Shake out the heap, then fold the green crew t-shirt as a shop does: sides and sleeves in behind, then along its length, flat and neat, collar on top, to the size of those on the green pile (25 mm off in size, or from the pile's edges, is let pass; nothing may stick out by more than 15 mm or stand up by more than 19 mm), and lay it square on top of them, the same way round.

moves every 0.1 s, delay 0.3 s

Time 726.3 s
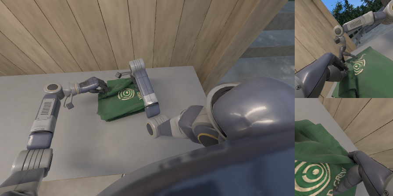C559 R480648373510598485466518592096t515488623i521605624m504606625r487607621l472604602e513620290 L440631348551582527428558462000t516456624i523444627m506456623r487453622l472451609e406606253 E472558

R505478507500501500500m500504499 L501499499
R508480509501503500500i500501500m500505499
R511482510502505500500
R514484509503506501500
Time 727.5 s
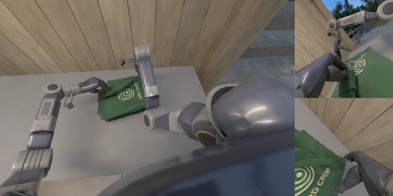C559 R488633380507599486475515596096t516488623i521606624m504606626r487607621l472604602e510616298 L440631348551582527428558462000t516456624i523444627m506456623r487453622l472451609e406606253 E472558

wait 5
R499499499 L500499500500498501500
R498498498 L498499502500495502500
R497497497501500501500 L497499504499492503500
R496497496 L496500505498489505500
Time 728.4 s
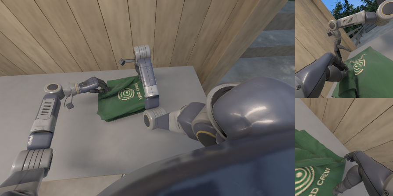C559 R488633380508599486475515596096t516488623i521606624m504606626r487607621l472604602e510616298 L440631349551582527428557461000t516456624i523444627m506456623r487453622l472451609e406606253 E472558

R495496496501500501500 L495500506498487506500
R494495495502500501500 L494500507498485506500
R494496495 L494500508498484506500
R494496496501500501500 L494500508498484506500
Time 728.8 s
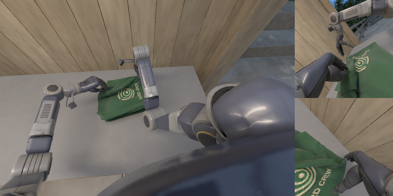C559 R486632379507599487475514596096t516488623i521606624m504606626r487607621l472604602e510616297 L437632351541585532431552450000t516456624i523444627m506456623r487453622l472451609e405607249 E472558

R494495496502500501500 L494501508498484506500
R494495495 L495501509498484506500e496499497
R495495495501500501500 L495501509498484507500
R494495496501500501500 L494501508498484507500
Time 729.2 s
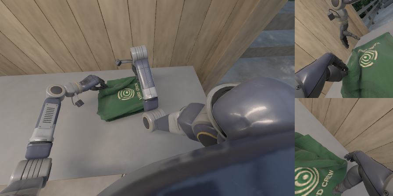C559 R483630378505599489475512596096t516488623i521606624m504606626r487607621l472604602e509616296 L434632355525590536440544433000t515456624i523444627m506456623r487453622l472451609e405609245 E472558

R494496496502500501500 L495502508497484505500
R494496496502500501500 L495504509496484503500
R495496495 L494505510496484503500
R494495495501500501500 L494506509495484504500
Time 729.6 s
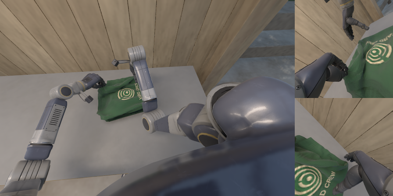C559 R480628376504600492475509596096t516488623i521606624m504606626r487607621l472604602e509616295 L430633359508592537455536419000t515456624i523444627m506456623r487453622l472451609e404609244 E472558

R494495496502500501500 L494507509495484504500
R494496496502500501500 L494507509496484503500
R494496495 L494508509496483503500
R494495495501500501500 L495509509495483504500
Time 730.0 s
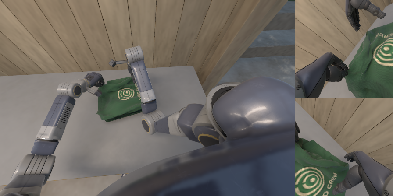C559 R477626375503600494475507597096t516488623i521606624m504606626r487607621l472604602e508617294 L427636364495595531474528408000t515456624i523444627m506456623r487453622l472451609e406609248 E472558

R494495496502500501500 L496508509495484503500
R494496496502500501500 L496508509495484502500
R494496495 L496509510494484502500
R495495495501500501500 L496509509494485502500
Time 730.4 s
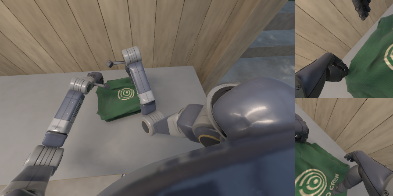C559 R474625373502600496475504597096t516488623i521606624m504606626r487607621l472604602e508617293 L424640368484596521497521402000t515456624i523444627m506456623r487453622l472451609e411608255 E472558

R495495496502500501500 L498509507494486501500
R495497496 L499510505495488501500
R496497497 L499510503497491500500
R498498497 L499508502498494500500
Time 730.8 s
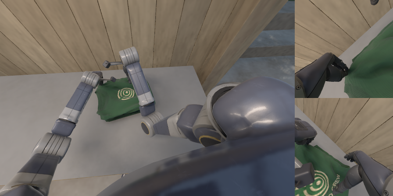C559 R471623372500600498475502597096t516488623i521606624m504606626r487607621l472604602e507617292 L422644371478597507520512403000t515456624i523444627m506456623r487453622l472451609e417605265 E472558

L500504500499497500500
R500499499501500500500
hold
hold
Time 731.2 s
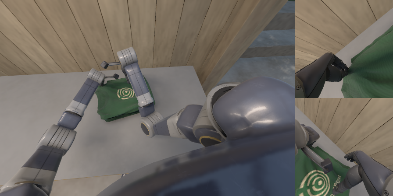C559 R470622371500600499474501597096t516488623i521606624m504606626r487607621l472604602e507617291 L421648373478597500532507405000t515456624i523444627m506456623r487453622l472451609e421601271 E472558

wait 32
Lt505464480
Lt503476488i497516493m499501499r499494501l498494501
Lt501502498i498497498m498483502r499484501l498483502
Lt500523500i499483499m499474502r500474501l500475500
Lt500529501i498480498m499474502r501475500l502477499
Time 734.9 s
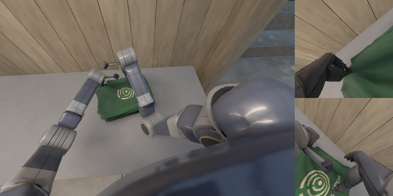C559 R470622371500600500474500597096t516488623i521606624m504606626r487607621l472604602e507617291 L421648373478598500532507405000t515456624i523444627m506456623r487453622l472451609e421601271 E472558

Lt500526501i499483499m500486500r501486499
Lt500511500i499493500m500491500r501495498l501494499
Lt500503500r500499499
Li500501500
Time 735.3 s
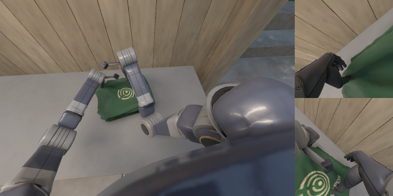C559 R470622371500600500474500597096t516488623i521606624m504606626r487607621l472604602e507617291 L421648373478598500532507405034t515478624i521426625m504430625r487425623l472424610e421601271 E472558

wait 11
L500498499
L500496499
L500494499
L500493499
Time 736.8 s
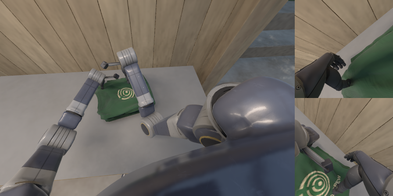C559 R470622371500600500474500597096t516488623i521606624m504606626r487607621l472604602e507617291 L421648373478597500532507406045t515484624i521424625m504424625r487423622l472420609e421601271 E472558

L500491499e497494503
L500489499
L499488498
L499488498
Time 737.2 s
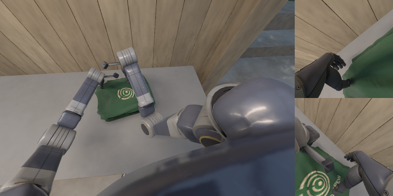C559 R470622371500600500474500597096t516488623i521606624m504606626r487607621l472604602e507617291 L421647373478598500532507406045t515484624i521424625m504424625r487423622l472420609e421601271 E472558

L499488499
L500492499
hold
hold
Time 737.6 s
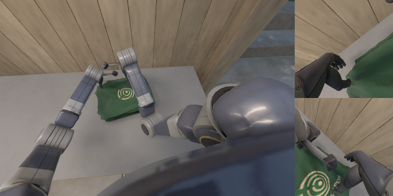C559 R470622371500600500474500597096t516488623i521606624m504606626r487607621l472604602e507617291 L421642373478597500532507406045t515484624i521424625m504424625r487423622l472420609e419600272 E472558

L500499499
hold
hold
hold
L500499499
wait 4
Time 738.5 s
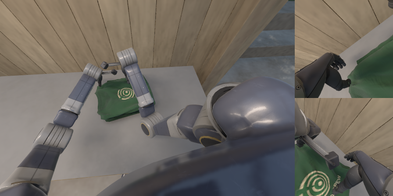C559 R470622371500600500474500597096t516488623i521606624m504606626r487607621l472604602e507617291 L420640373478598500532507406045t515484624i521424625m504424625r487423622l472420609e419599272 E472558

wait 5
R504499499501500501500 L500496497500501499500t500502500i500497500m500497500r500497500l500498500
R508499499502500501500 L498493496501503499500t500511500i500489500m500489500r500489500l500489500
R511499498502500501500 L497490495503504499500t500512500i500488500m500488500r500488500l501491500
R512499498503500501500 L497489494504505498500l501495499
R513500498504500501500 L496489494503505497500l500498499
R513499499504500501500 L496489494503505498500
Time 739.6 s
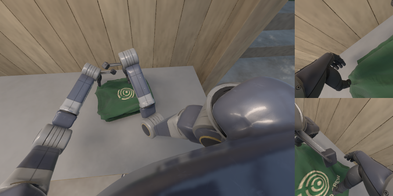C559 R471622371499600501474498597096t516488623i521606624m504606626r487607621l472604602e508618290 L420639372479598501530507405053t515487624i521419625m504419625r487419622l472416610e418600271 E472558

R512499499 L497490495503505498500
R509500499502500500500 L498492496502504499500
R505500499
hold
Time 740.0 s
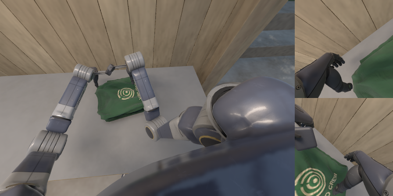C559 R477622371498600507475493596096t516488623i521606624m504606626r487607621l472604602e513621288 L418634370482598507523512403070t515496624i521411625m504411625r487410622l473413610e414602266 E472558

hold
L500499499
hold
hold
hold
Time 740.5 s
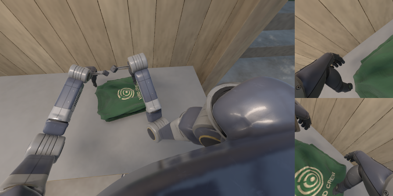C559 R479622371498600508475491596096t516488623i521606624m504606626r487607621l472604602e514622287 L418632370483598510520513403070t515496624i521411625m504411625r487410622l473413610e413603264 E472558

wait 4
L501499498501500500500
L501498494502501499500
L501496488504503499500
L501494482506505499500
L502493476508507499500
L503493471510508499500e497521461
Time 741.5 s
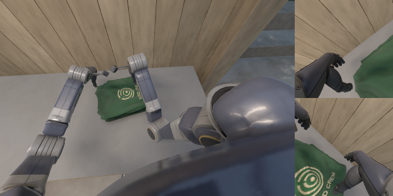C559 R479622371498600508475491596096t516488623i521606624m504606626r487607621l472604602e514622287 L418632369484598511519514403070t515496624i521411625m504411625r487410622l473413610e413604263 E472558

L503494467511509499500
L504495465511510499500
L505497465511510498500
L505499466511510498500
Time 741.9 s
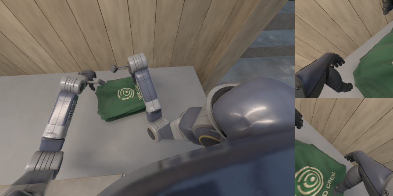C559 R479622371498600508475491596096t516488623i521606624m504606626r487607621l472604602e514622287 L419629360487596525510526404070t515496624i521411625m504411625r487410622l473413610e411612249 E472558

L505501466511510498500
L505503465511509497500
L506505465511509496500
L507508465510509496500
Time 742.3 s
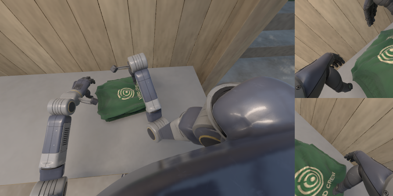C559 R479622371498600508475491596096t516488623i521606624m504606626r487607621l472604602e514622287 L421628345494590543497542410070t515496624i521411625m504411625r487410622l473413610e419622228 E472558

L507509467510510496500
L509511467511510495500e576496520
L511514466511510495500e556491519
L512516467509510496500e534491513
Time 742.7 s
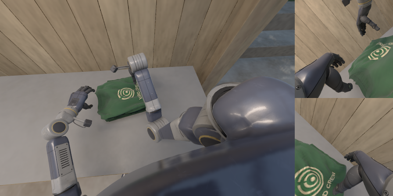C559 R479622371498600508475491596096t516488623i521606624m504606626r487607621l472604602e514622287 L423629331505582558488558419070t515496624i521411625m504411625r487410622l473413610e445629215 E472558

L509516470508509497500e518493508
L508514476506507497500e508497504
L506510483503506497500e502499502
L504506490501504498500e499500500
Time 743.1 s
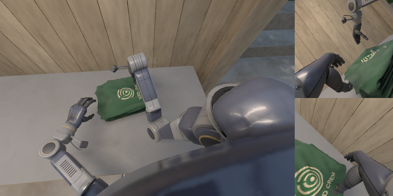C559 R479622371498600508475492596096t516488623i521606624m504606626r487607621l472604602e514622287 L427633318518570570482572433070t515496624i521411625m504411625r487410622l473413610e472625223 E472558

hold
hold
hold
hold
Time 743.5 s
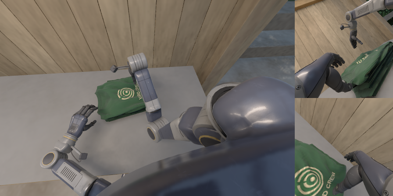C559 R479622371498600508475491596096t516488623i521606624m504606626r487607621l472604602e514622287 L429637311525564573480577440070t515496624i521411625m504411625r487410622l473413610e475624225 E472558

L501500499
L501501499
hold
hold
hold
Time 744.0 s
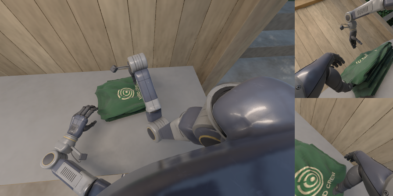C559 R479622371498600508475491596096t516488623i521606624m504606626r487607621l472604602e514622287 L429637310526564572480577439070t515496624i521411625m504411625r487410622l473413610e475624225 E472558

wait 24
Rl500499501
Rt506504501i500503499m500501500
Rt536526501i501511495m500510498r500503499l499500500
Rt557556487i504526485m500523494r499513495l497505497
Rt549581467i505531477m500536484r497528485l494510493
Rt509586453i504523482m500530484r496530480l490517485
